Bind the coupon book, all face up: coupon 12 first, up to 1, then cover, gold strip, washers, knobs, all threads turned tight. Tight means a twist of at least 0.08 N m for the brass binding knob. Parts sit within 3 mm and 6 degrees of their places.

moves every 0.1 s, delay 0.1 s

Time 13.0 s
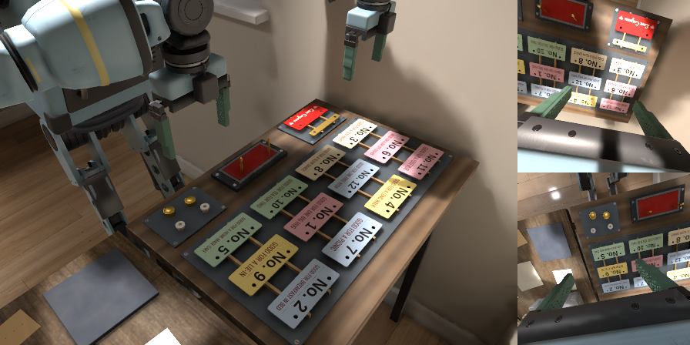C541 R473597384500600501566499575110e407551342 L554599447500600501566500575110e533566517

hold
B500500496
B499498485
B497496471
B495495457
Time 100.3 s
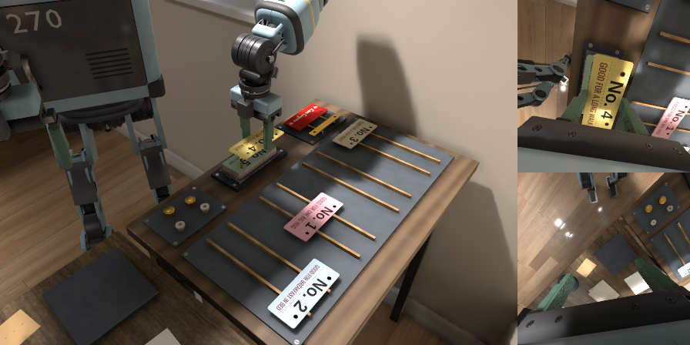C541 R411597362501600500595499532110e333551359 L493641441501600501575500434057e537558498

L494507502
L498506501
hold
hold
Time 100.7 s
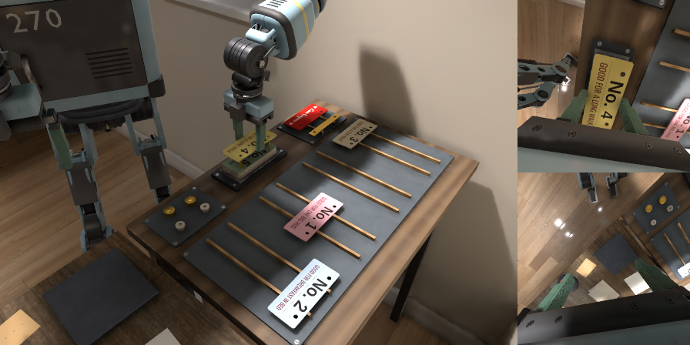C541 R411597362501600500595499532110e333550359 L492643442500600501575500434057e537560497

hold
L501501500
L501503500
L500504500
L500505500
L500505500
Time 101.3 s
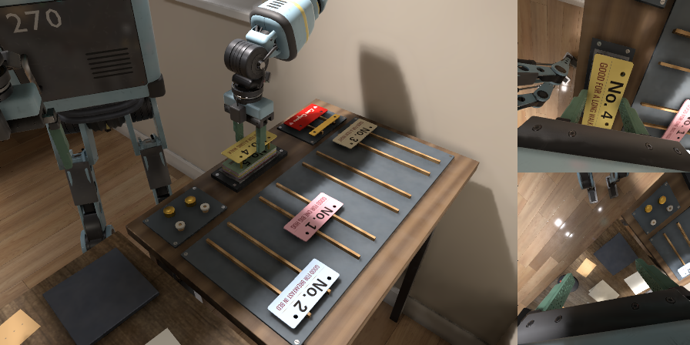C541 R411597362501600500595499532110e333550359 L492645442500600501575500434057e537561497

L500505500
L500505500
L500506500
L500506500
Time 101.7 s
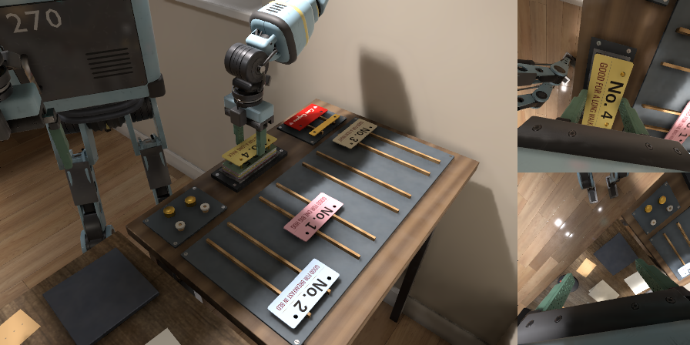C541 R411597362501600500595499532110e333550359 L492647442501600500575500434057e537562496

L500500500
hold
hold
hold
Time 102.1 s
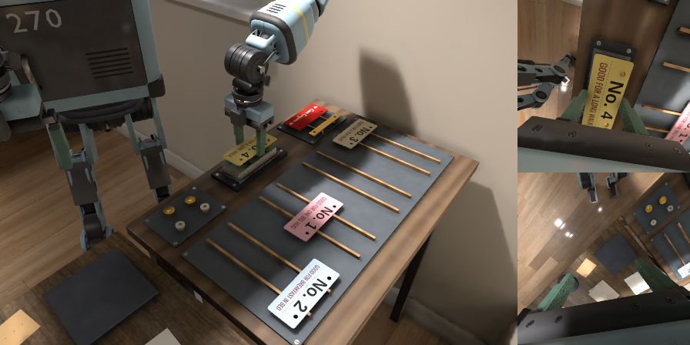C541 R411597362501600500595499532110e333551359 L492647442500600501575500434057e537562496

hold
hold
hold
L500498500
hold
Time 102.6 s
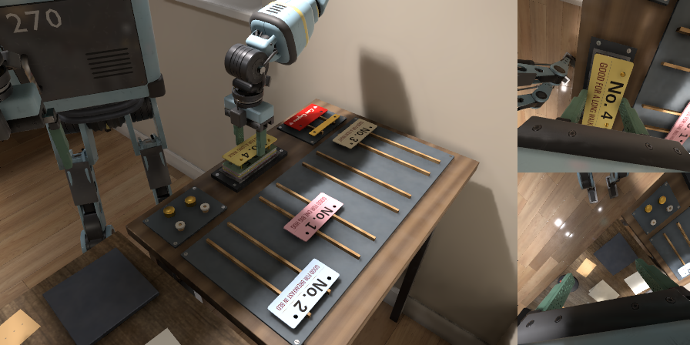C541 R411597362501600500595499532110e333550359 L492647442500600501575500434057e537562496

L499499500
L499501500
L499503500
L500504500
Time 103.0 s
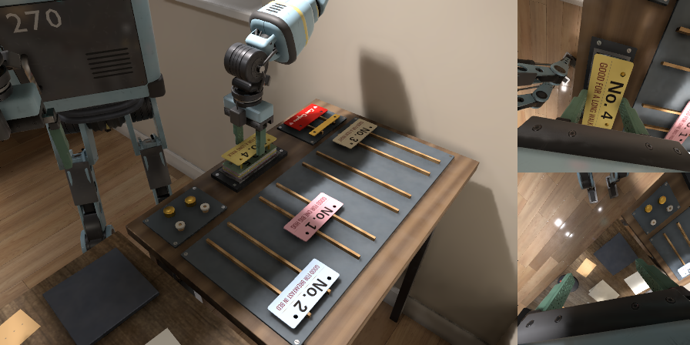C541 R411597362501600500595499532110e333550359 L492646442500600501575500434057e537562496

L500504500
L500500500
hold
hold
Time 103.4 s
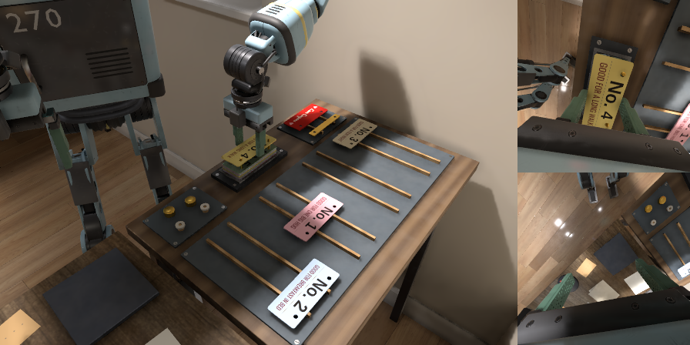C541 R411597362501600500595499532110e333551359 L492647442500600501575500434057e537562496

hold
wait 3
L501499500
L501498500
hold
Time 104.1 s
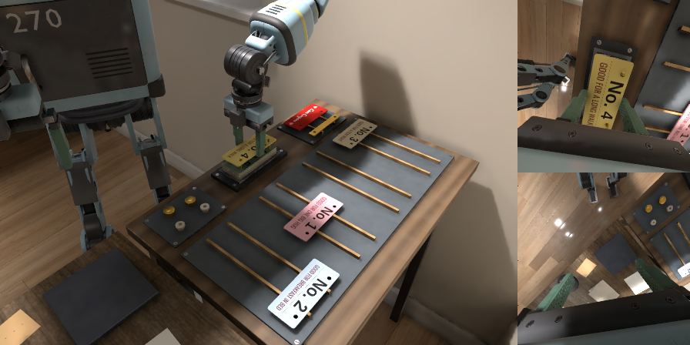C541 R411597362501600500595499532110e333550359 L492647442500600501575500434057e537562496

hold
L500502500
L500504500
L500506500
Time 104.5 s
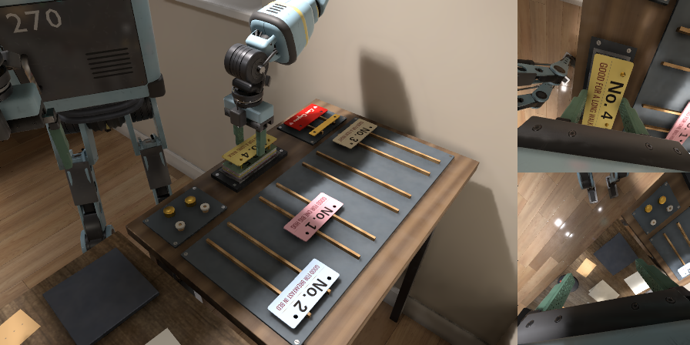C541 R411597362501600500595499532110e333550359 L492647442500600501575500434057e537562496

L500506500
L500505500
L500505500
L500506500
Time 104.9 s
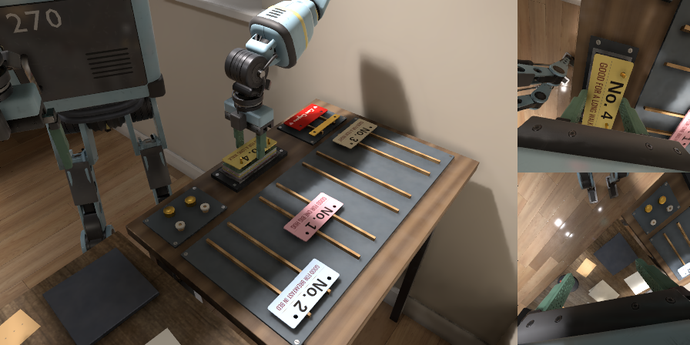C541 R411597362501600500595499532110e333550359 L492649442501600501575500434057e536564496

L500505500
L500503500
hold
hold
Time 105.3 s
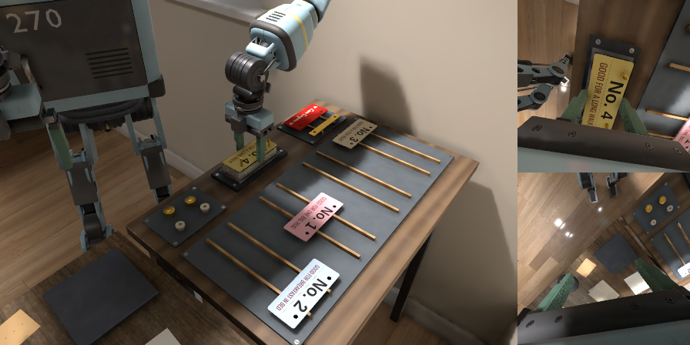C541 R411597362501600500595499532110e333550359 L492651442500600501575500434057e536564496

L500500500500500500510
L500500500500500500508
hold
hold
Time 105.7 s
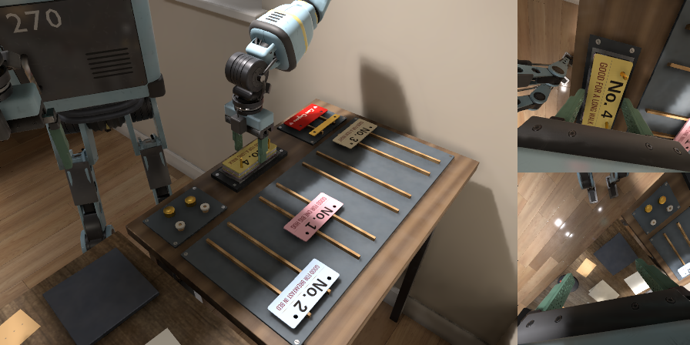C541 R411597362501600500595499532110e333550359 L492651442500600501575500434065e536564496

hold
L501494500
L503487501
L513480505
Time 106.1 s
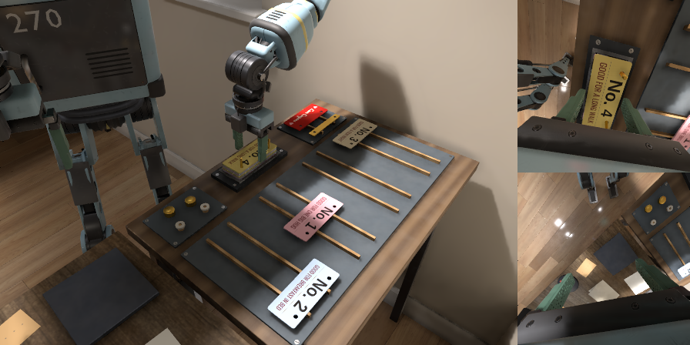C541 R411597362501600500595499532110e333550359 L493649442501600501575500434065e537562496

L525477510500500500511
L537482515
L544491518
L548497520
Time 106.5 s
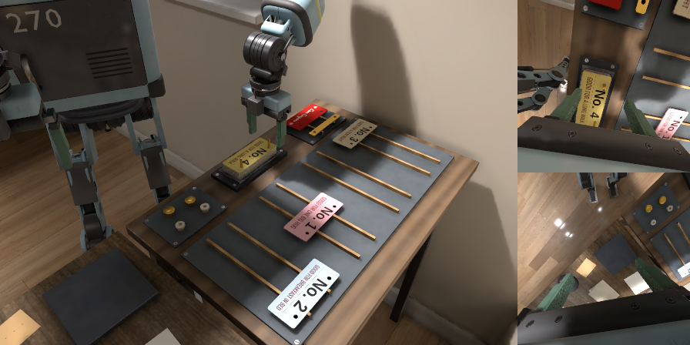C541 R411597362501600500595499532110e333550359 L507641448501600500575500434076e537545505

L549499520
L549500519
L548500519
L548499519500501499500
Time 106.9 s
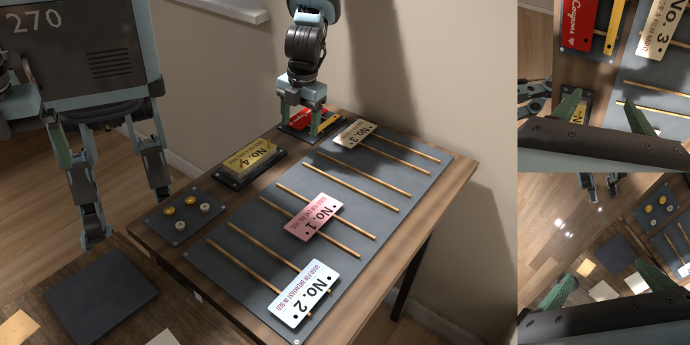C541 R411597362501600500595499532110e333550359 L527641456500600500575500434076e535532510

L549499520e495487507
L548500520e496493507
L548501519500500500500
L546504519
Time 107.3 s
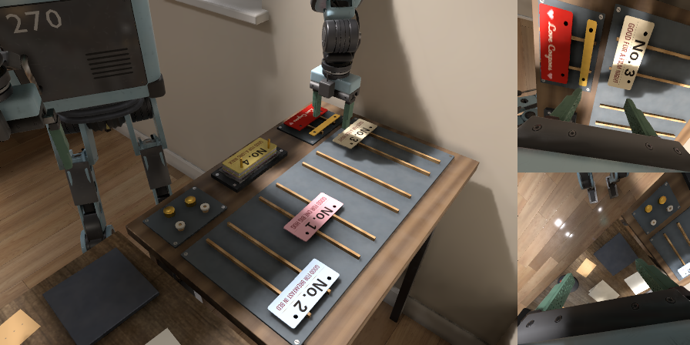C541 R411597362501600500595499532110e333550359 L548641465501600500575500434076e533528513

L543510517
L531516512
L518521507
L508519504
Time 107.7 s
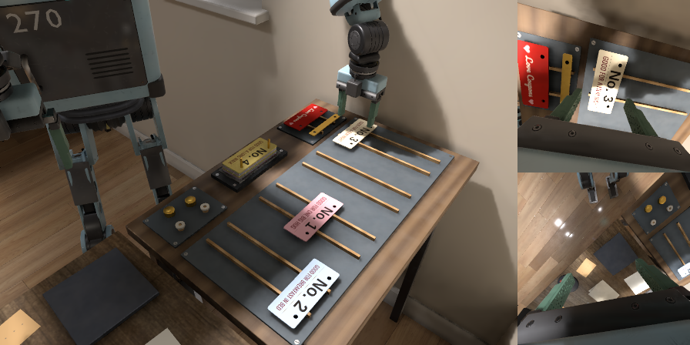C541 R411597362501600500595499532110e333551359 L562647470500600500575500434076e535533511

L503513501
L500507500
hold
hold
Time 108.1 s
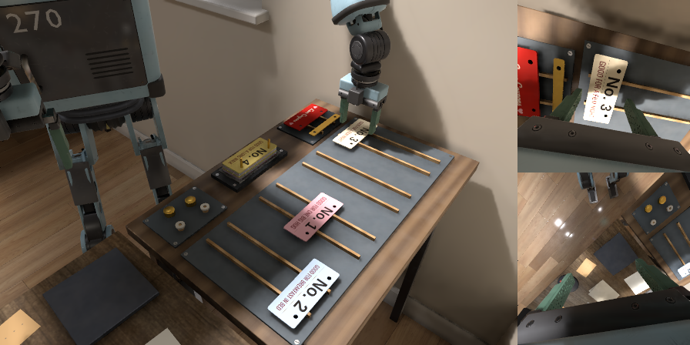C541 R411597362501600500595499532110e333550359 L563651471501600501575500434076e535536510

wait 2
L500504500500500500492
L500508500
L499511501
L499511501
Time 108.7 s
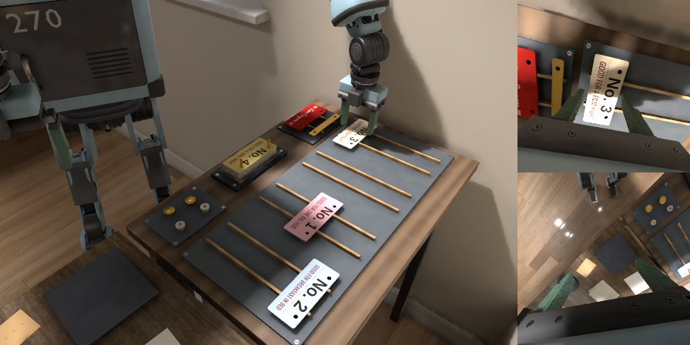C541 R411597362501600500595499532110e333551359 L563653471501600501575500434068e536538509

L500509500
L500506499
L500503500
hold
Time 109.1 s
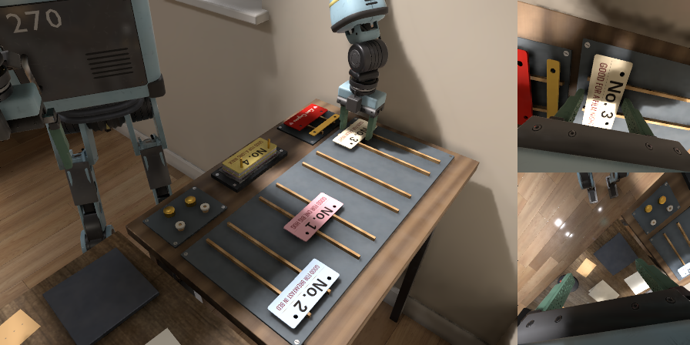C541 R411597362501600500595499532110e333551359 L562657471501600501575500434068e536540508

hold
L500500500500500501483
hold
hold
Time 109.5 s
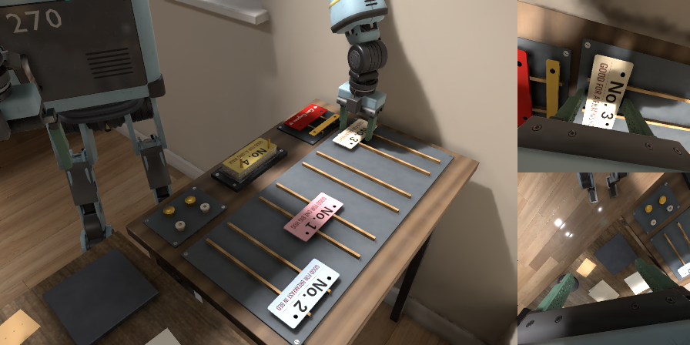C541 R411597362501600500595499532110e333551359 L562657471500600501575501434060e536540508

hold
L500499500
L500492500
L499483499
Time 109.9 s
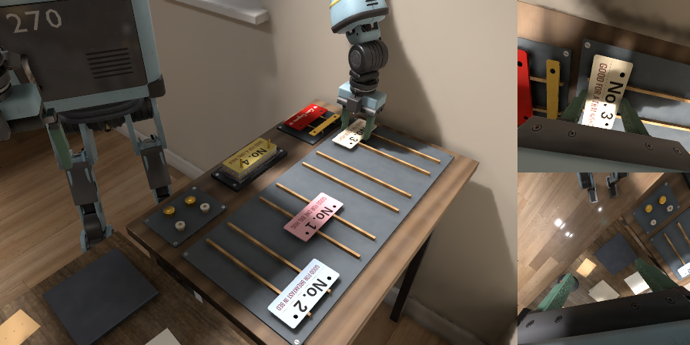C541 R411597362501600500595499532110e333551359 L562656471500600501575501434057e536539509

L494471497
L486463495
L473468489
L461479484
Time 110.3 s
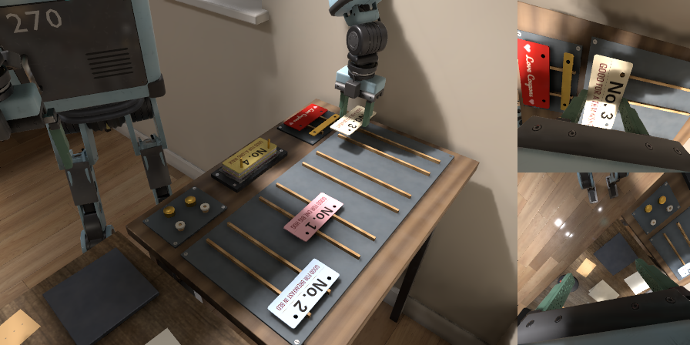C541 R411597362501600500595499532110e333550359 L556642468500600500575500434057e534528512

L453490481
L451497481500500500500
L450501480
L451501480
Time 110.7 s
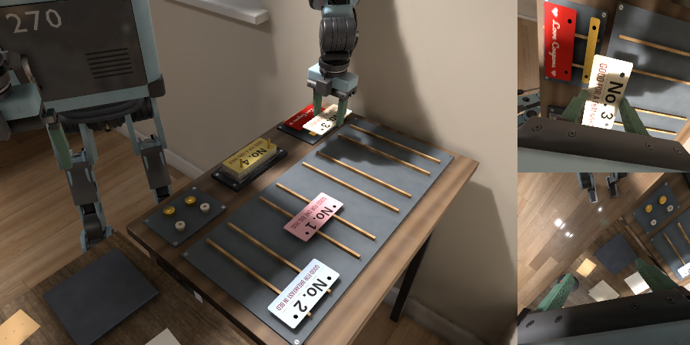C541 R411597362501600500595499532110e333551359 L536640460501600501575500433057e534528511

L451500480
L451500480
L451500480
L451500480
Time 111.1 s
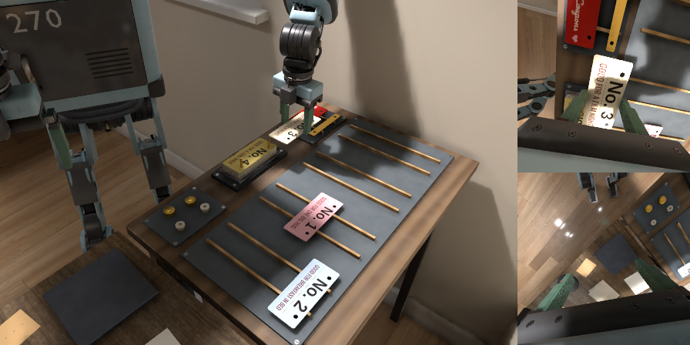C541 R411597362501600500595499532110e333550359 L515640451501600501575500433057e536537508

L453501481
L456501482
L463503485
L472506488
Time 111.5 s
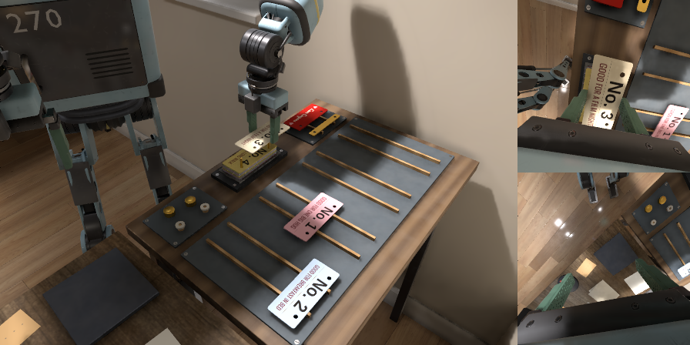C541 R411597362501600500595499532110e333550359 L496640444501600501575500434057e537554500

L483508493
L493508498
L498506500e500502496
hold
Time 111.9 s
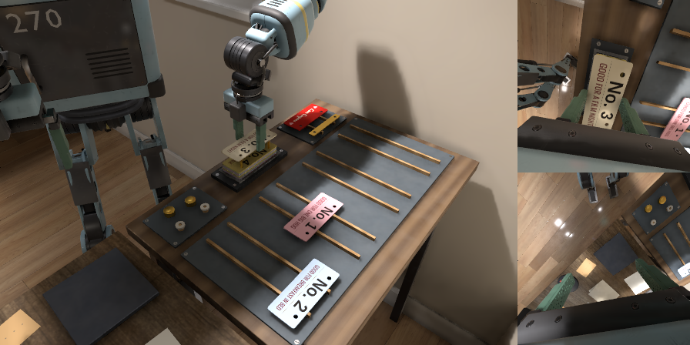C541 R411597362501600500595499532110e333550359 L492643442500600501575500434057e537561497

hold
hold
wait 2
L501501501
L501503501
